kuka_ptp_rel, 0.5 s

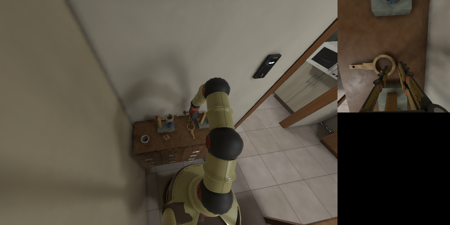R joints 10 39 30 83 0 28 78, 617 -103 52, -1 0 -100, 100 4 -1, 31. Torso joints 398. Camera 53 182 1020, 59 -7 -81, -11 -99 0

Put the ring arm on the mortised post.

PTP_REL {A1 -0.06, A2 2.66, A3 0.68, A4 -1.57, A5 0.02, A6 -1.82, A7 0.04}
